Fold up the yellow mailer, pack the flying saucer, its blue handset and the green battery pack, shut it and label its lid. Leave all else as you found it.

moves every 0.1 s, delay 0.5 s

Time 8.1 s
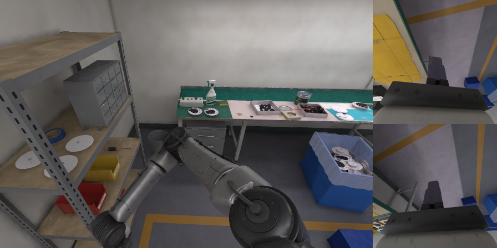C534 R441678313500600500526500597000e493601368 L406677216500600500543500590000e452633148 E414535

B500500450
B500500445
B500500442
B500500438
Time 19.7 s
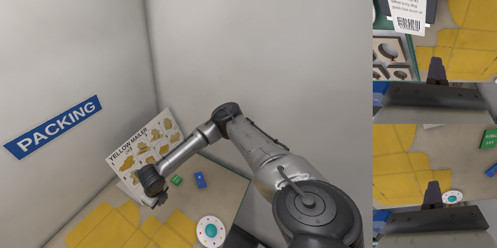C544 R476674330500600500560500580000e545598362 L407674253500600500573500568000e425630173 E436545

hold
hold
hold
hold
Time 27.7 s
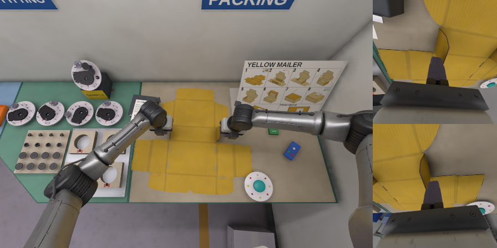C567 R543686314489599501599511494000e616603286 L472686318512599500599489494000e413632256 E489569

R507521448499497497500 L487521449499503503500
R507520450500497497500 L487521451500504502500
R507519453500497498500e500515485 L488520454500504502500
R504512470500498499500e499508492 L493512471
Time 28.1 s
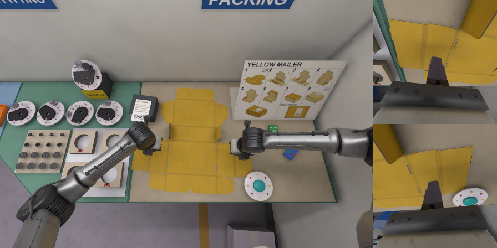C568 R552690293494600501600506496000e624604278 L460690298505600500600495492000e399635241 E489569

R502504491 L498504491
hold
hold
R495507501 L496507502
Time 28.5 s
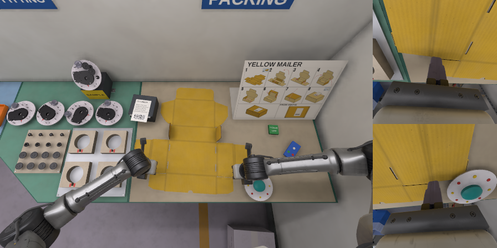C568 R555699270499600500600501501000e626611270 L455699276501600500599499487000e390636226 E489569

R491514504 L493514506
R492513505 L495512506
R496508502 L500508502
R498504500 L504505499
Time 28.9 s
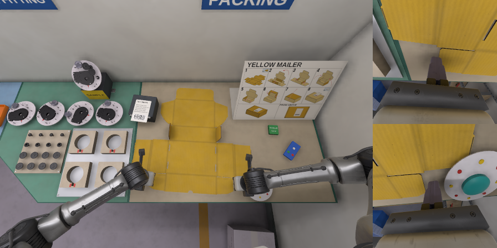C568 R556702262500600500600500503000e626613268 L453702268500600500599500486000e388636221 E489569

R496501500 L505502499
R494500501 L507501500
R495500500 L508500500
R497499500504500500500 L507500499504501499500e499500500
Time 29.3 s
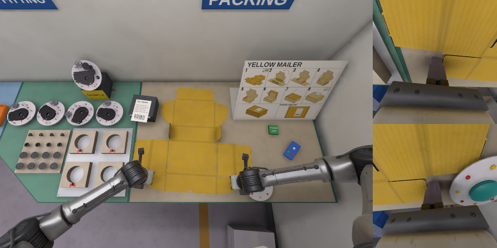C568 R554706264500600500600500503000e623617269 L451706270500600500599500486000e389637221 E489569

R496498500508500501500 L507498499508501498500
R496496500511500501500 L507497499511501497500
R496496500513499502500 L506496499513501497500
R494496500514499502500 L505496499514501496500
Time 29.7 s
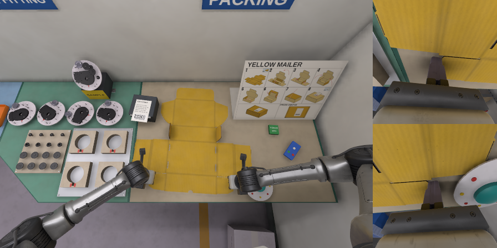C568 R552707264500600500600500503000e621618270 L452707270500600500599500486000e390638222 E489569

R494496501514500502500e499507493 L506496499513500496500
R494495501509506502500e497506496 L506496499508494498500
R494494501503511502500 L507495500504489499500
R494492501501508501500 L507492501501492498500
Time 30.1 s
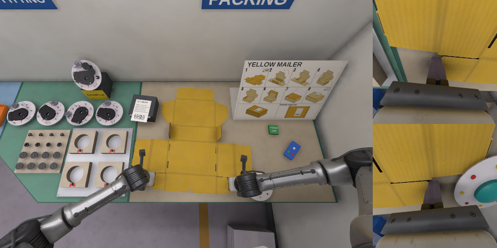C568 R552706264502599510600498502000e622619268 L452706270500599510599501486000e389637219 E489569

R493490500 L508489500
R492488501499500501500 L508488499499500499500
R491488501498500503500 L509490499
R489490501497499509500 L507494499499500499500
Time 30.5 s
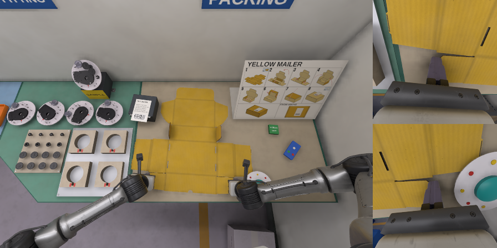C568 R552705264502596527600499498000e622622264 L453705270501596527600501490000e387637213 E489569

R487491501495497515500
R484492501493495521500
R481492501491495525500e515480501
R478493501490495521500
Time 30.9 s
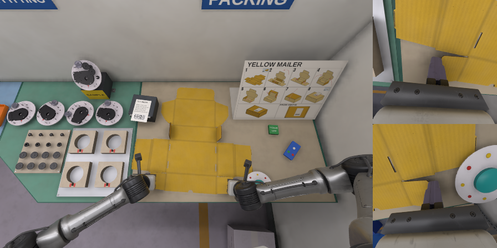C568 R550701264504596526600498491000e622622264 L454701270500596527600501497000e388638213 E489569

R479493501490496515500
R476494501492498507500
R474496501494500499500
R471502501497500494500
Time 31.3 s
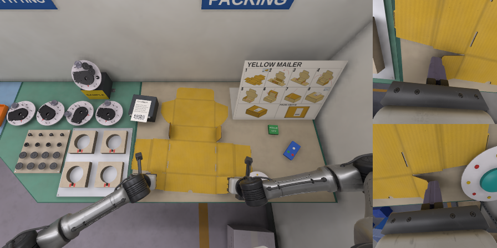C568 R546696264485597519598517494000e626617264 L455699270500597526600501497000e388638213 E489569

R472507501499500492500e466521518
R475513501499500493500
R479517502499500494500
R485519501500500496500
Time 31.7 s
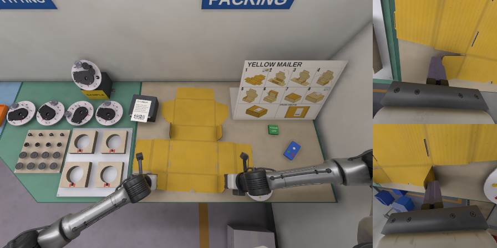C568 R537693264462593505592538495000e627613267 L456699270501597526600500497000e389639213 E489569

R490518500500500498500 L501500500499500499500
R495514500500500498500 L505497500497501493500
R498509500500500498500 L509492500494503487500
R499505500 L512491500491505481500
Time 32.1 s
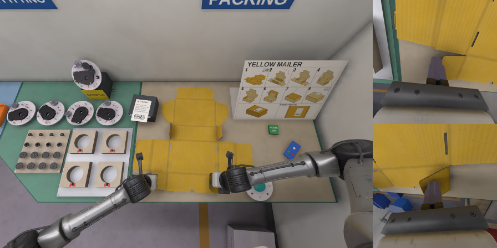C568 R525696265472596502596528494000e613622275 L456699270500597526600500497000e389639213 E489569

L515491499489506477500
R500502500500500500500 L519492498488505480500
L521493498488503487500e503499515
L524494498491502495500e511504517
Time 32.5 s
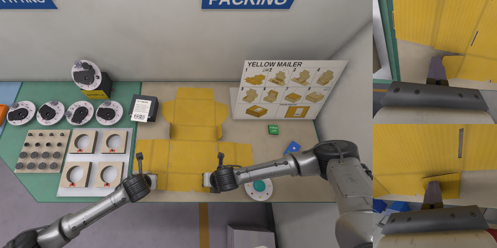C568 R520704265477597501597523494000e605628275 L457698270507597523600493496000e387637214 E489569

L525497497494501502500
L528502497497500506500
L529507498500500508500
L526513498501500508500
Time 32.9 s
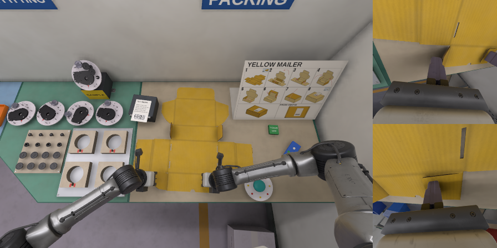C568 R520704265478597501597522494000e605628275 L463695269534594508594467493000e385635216 E489569

L520518499500500506500
L514520499500500504500
L509519499500500503500
L505515499500500503500
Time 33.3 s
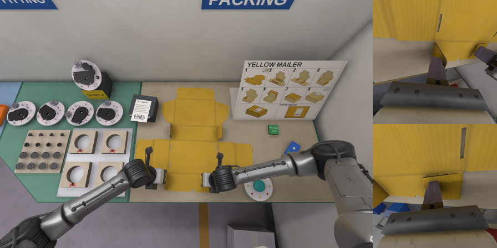C568 R520705265478597501597522494000e605628275 L474694268534594498594466494000e392638223 E489569

L502509499
L500504500500500501500
hold
hold
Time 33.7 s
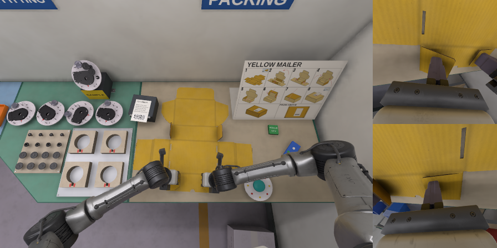C568 R520705265477597501597523494000e605628275 L483701268526597499596474494000e402644226 E489569

R504488500500499501536 L495487500500500499536
R510474499e516485504 L490473500500499499500
R518468499500500498500e520480505 L483467501500499502500
R526470499500500495500e521479503 L479469501500500505500
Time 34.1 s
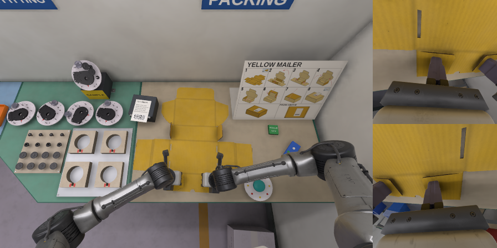C568 R520705265477597501597523494000e605628275 L485705268523597499597477494000e405646226 E489569

R534473499500500493500e524477500 L474472501500500507500
R537477501499497492500 L472477501502500508500
R525485509498481496500 L481488495508499506500
R510492519496465502500 L491498489514499503500
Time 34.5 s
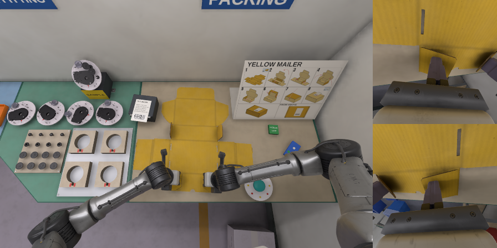C568 R522699265477597501597523495000e608625276 L482699268523597499597477495000e402644226 E489569

R502495524495457505500 L496502485516499501500e489498478
R502495525495456505500 L497501486517499500500
R502495526495456505500 L497501487517499500500
R503496525495455505500e487477524 L497501485517499501500
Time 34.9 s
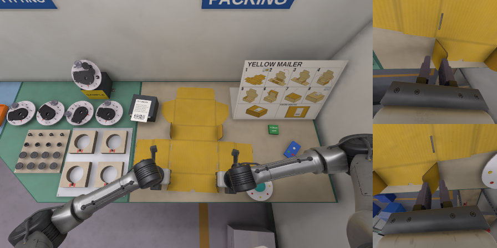C568 R537686265487599499599513500029e620612278 L471686268513599502599487495031e393638226 E489569

R504496524495455506500e484479523 L497501485518499501500
R504495525495455506500 L496500486518499500500
R502495526495457508500 L497500486517499500500
R499496527495458511500 L497500487517499501500
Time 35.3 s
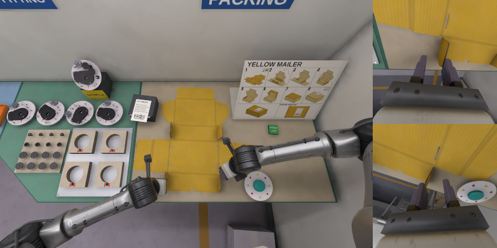C568 R538684274485598485584520550036e619603285 L469686263511597523599490494036e389638218 E489569

R496496530494461517500 L501502493517499501500
R492497532493463522500 L505504499517499501500
R491497533492465524500 L508504502517499500500e510507489
R491497532491465524500 L508504502517499500500e510507491
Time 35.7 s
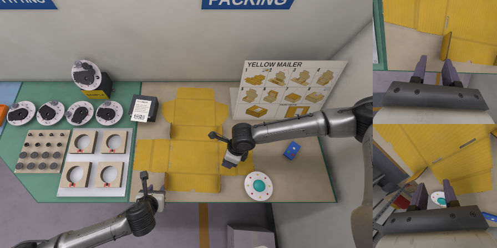C568 R540682285492595470534531589036e612594294 L468687257510587547599492493036e387638206 E489569

R491497532491464524500 L507504501517499501500
R491497533491464525500 L507504501517499501500
R494500535492465524500 L508504501518499500500
R497504537492467523500 L508504501518499500500
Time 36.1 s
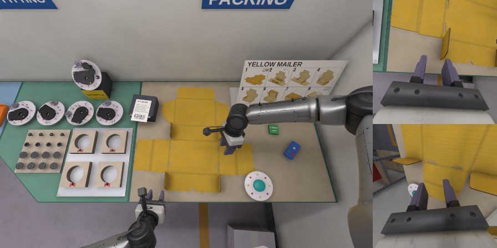C568 R538680298491590457471539588036e607593298 L468688253508573568600495493036e388639196 E489569

R500508532494475517500 L506503500514499501500
R503511524497485510500 L504501500509499501500
R506513520498490507500 L503501500507500500500
R507513520499491506500 L503502500506500500500
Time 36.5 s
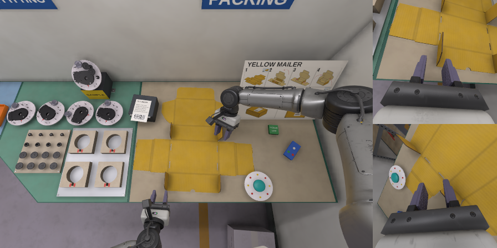C568 R535679312488578439420529553036e597598302 L471689254507553584600497494036e393642191 E489569

R505513521499491505500 L502502500506500500500
R504510516499493504500 L502501500505500500500
R502505507
L501500500
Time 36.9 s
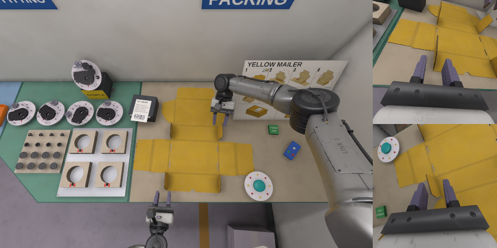C568 R534681326493569428402508518036e580606304 L474691254505535594600500495036e398646189 E489569

hold
hold
R500509494 L500506508
R500518488 L501511516e506504513
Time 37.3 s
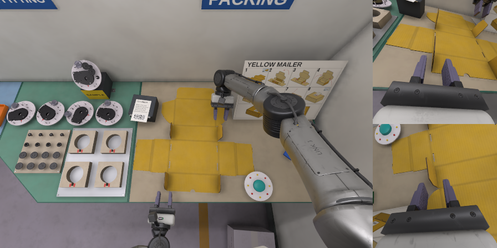C568 R536686334495567425400500506036e562611304 L475691254505526596600500495036e400647189 E489569

R501522485 L502512519e506505515
R500519486 L501510517e506504512
R500516486 L501507516
R500512487 L501504514
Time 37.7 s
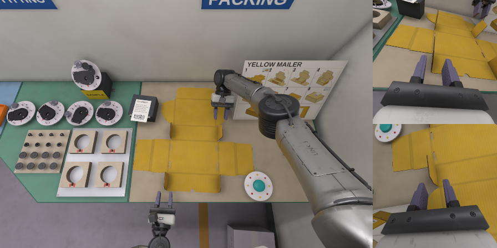C568 R537687334496567426400500505036e561611304 L475691254505526596600500495036e400647189 E489569

R500507493 L501503509
L500501503
hold
hold
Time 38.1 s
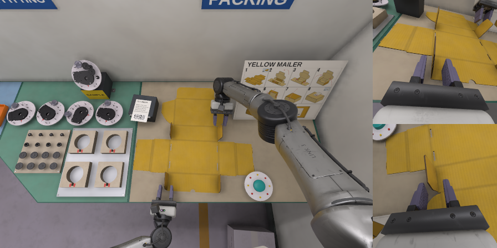C568 R537696328496567426400500505036e563616301 L476696262505526596600500495036e404649195 E489569

R500500500500500500464 L501500500500500500464
hold
hold
hold
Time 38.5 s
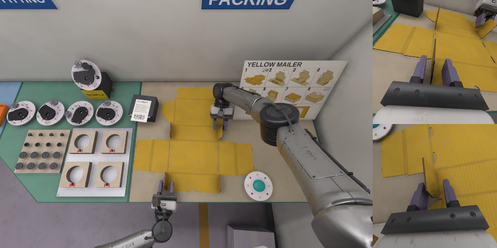C568 R537698325496567426400500506036e564617300 L476697265505526596600500495036e404649196 E489569

hold
hold
hold
hold
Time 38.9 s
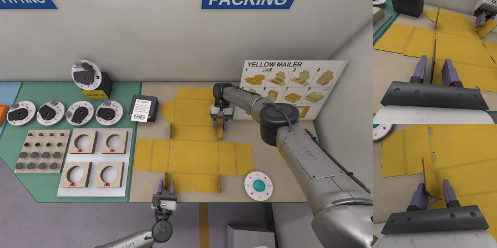C568 R537698325496567426400500506036e564617300 L476697265505526596600500495036e404649196 E489569

hold
hold
hold
hold
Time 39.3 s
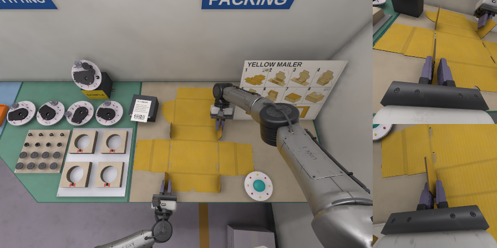C568 R537698325496567426400500506005e564617300 L476697265505526596600500495011e404649196 E489569

R500499499504500500500e515491505 L500498502494500500500
R500497497508500500500 L500495504488500501500
R500495496512500499500 L500494507483500501500
R500494494515500499500 L500494509479500501500e493497512
R500493492519500499500 L500494511475500501500e494497520
R500492491522500499500 L501494513472500501500e497498526
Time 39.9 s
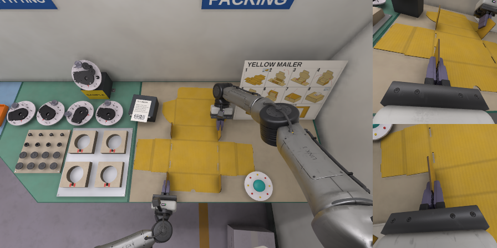C568 R537698325496567426400500505002e564617300 L476697265505526596600500495002e404649196 E489569

R501492488524499500500 L503495514470499502500e503499533
R502492487526499500500 L504497516469499502500e508500539
R503493485526499499500 L505499518469499501500e512500541
R502494483526499499500 L505500518468499501500e517500542
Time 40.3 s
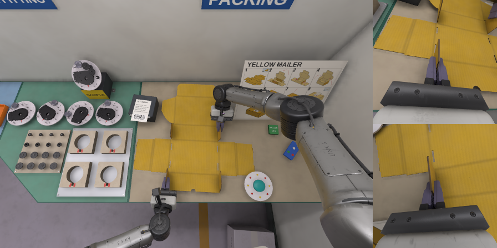C568 R537696324497579438400501505002e579610302 L476695268505548587600500495002e401648198 E489569

R502497482525498499500 L506503517468499502500e521499541
R502499482525498499500 L507505517470499502500
R502501482525498499500 L506506515472498502500
R502503482525498499500 L506507513474498501500
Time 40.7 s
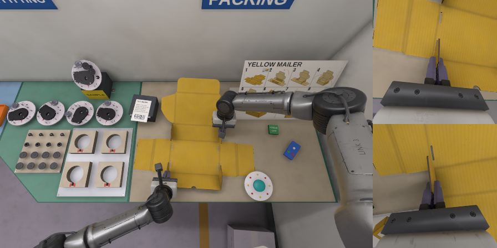C568 R538693319500597477400501507003e598597302 L477693274503585553600500494003e403647217 E489569

R502505483523498498500 L507508511479498501500
R502506485522499498500 L507507509484498501500
R502507487520499498500 L507505505490498501500
R503508488518499498500 L507504503495498500500
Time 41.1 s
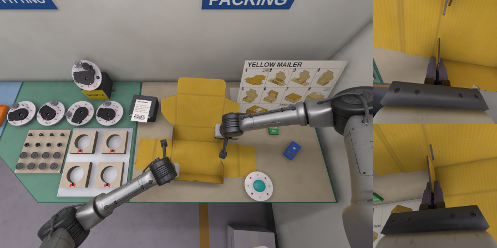C568 R539691313501599514400501507002e604597299 L479693280501599512600500493002e410646230 E489569

R501508490515499498500 L505503502498499500500
R500508492512499499500
R500506495506499499500
R500505497
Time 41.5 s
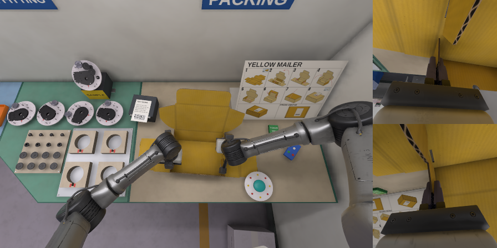C568 R540691307503587549400500506002e606606293 L480695284499597478600500493002e420645241 E489569

hold
hold
L502502500502498500514
hold
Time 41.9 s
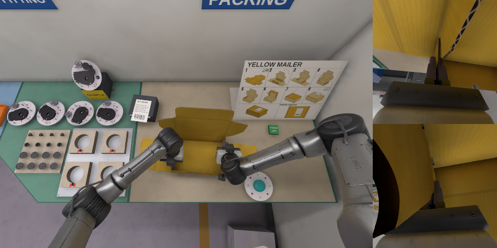C568 R541693303504572570400499506002e604614289 L482696285498596471600500493002e423645243 E489569

hold
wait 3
L499492501
L500477505
L491471508502500500500
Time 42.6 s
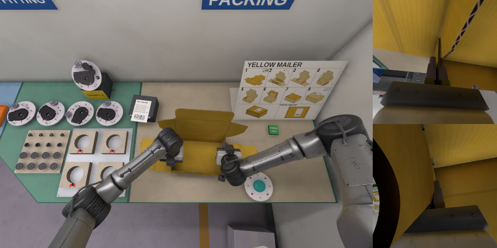C568 R541693303503572570400499506002e604614289 L482696285499596472600500494006e423645243 E489569

L476476507505500500500
L459485504508500500500
L447491503511500499500
L442496505512501499500e449485479
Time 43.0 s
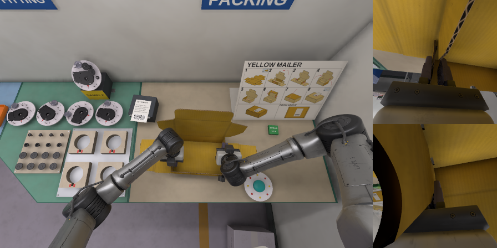C568 R540693303503572570400499505002e604614289 L482695285499596473600500495016e422645243 E489569

L442500509511503500500
R501506498503501499500 L444503515509505500500
L447506518506506499500
L458512515504505500500
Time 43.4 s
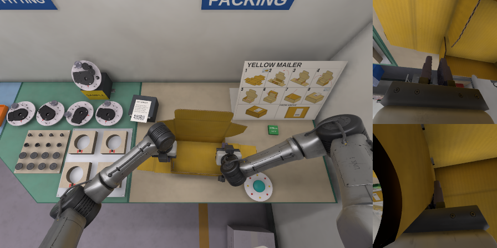C568 R540693303503572569400499505002e604614289 L473685289499598480600500495016e413642242 E489569

L476520507
L492521500
L499511498500500500500
hold
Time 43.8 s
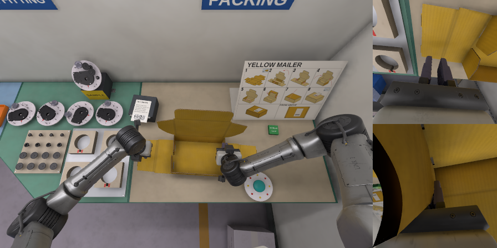C568 R540693303503572569400499505002e604614289 L448684294500600496600500490016e394635234 E489569

hold
hold
hold
L499500498
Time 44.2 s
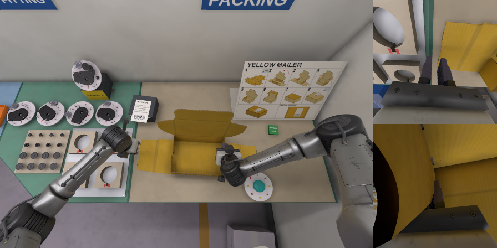C568 R540693303503572569400499505002e604614289 L436691298500600500599500486016e389633232 E489569

L499500497
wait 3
L499514499500500500484
L499527499500501500500
L499531498
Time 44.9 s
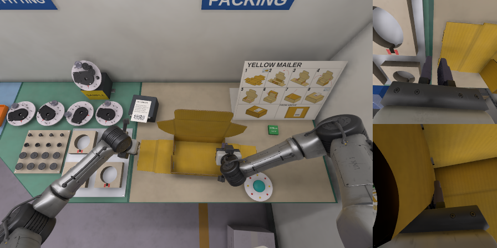C568 R540693303503572569400499505002e604614289 L436691298500600500599500486016e389633231 E489569

L499526498
L500520498
L501515498
L502509499
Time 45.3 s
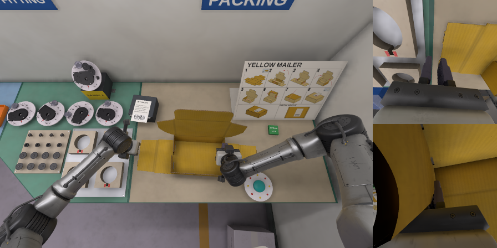C568 R540693303503572569400499505002e604614289 L436695298500600500599500486016e390634231 E489569

L503504499
L504501499
L506501498
L507501498
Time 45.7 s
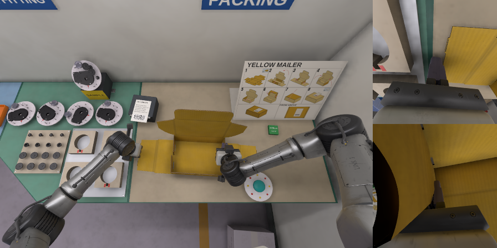C568 R540693303503572569400499505002e604614289 L436706298500600500599500485000e394637231 E489569

L507500498501500499500
L506498498505500499500
L506496498509500498500
L506493498512500497500
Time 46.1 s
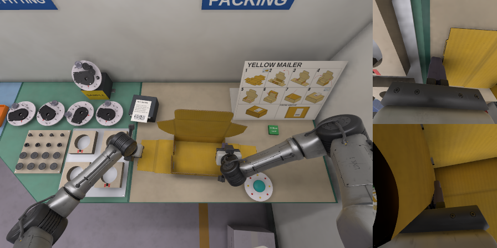C568 R540693303503572569400499505002e604614289 L437707298500600500599500485000e395638231 E489569

L505492498513501497500
R501506499 L505493498513501497500
L505494498512500497500
L506494498507494498500
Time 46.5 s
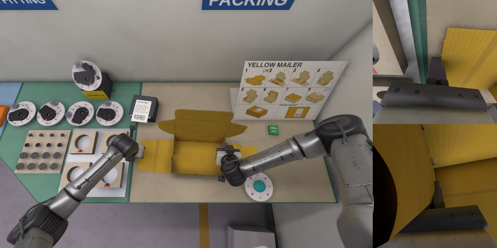C568 R540693303503572569400499506002e604614289 L439706298500600505599501486000e395638230 E489569

L506493499502489497500
L507489499500494490500e494497497
L509485499499502481500
L512479499499507476500
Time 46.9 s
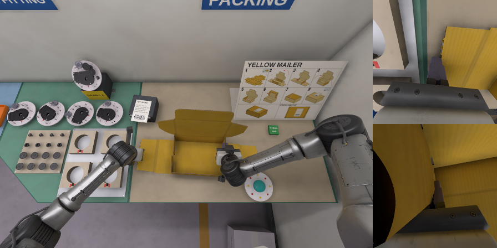C568 R540693303503572569400499506002e604614289 L439703298503597525599501486000e391638222 E489569

L516474499500507475500
L521471498500507476500
L526471498500506478500
L528472498
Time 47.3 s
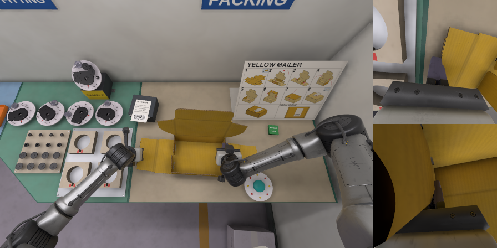C568 R541692303504572569400499506002e604614289 L441698297514595527599487494000e389637220 E489569

L528474497500500500500
L528477497500498511500
L527481497500496516500
L516489498500496512500
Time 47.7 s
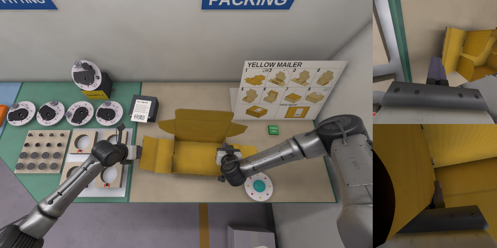C568 R540692303504572569400499506002e604614289 L448688297544587524590458485000e384634218 E489569

hold
hold
hold
L508509497495501506540
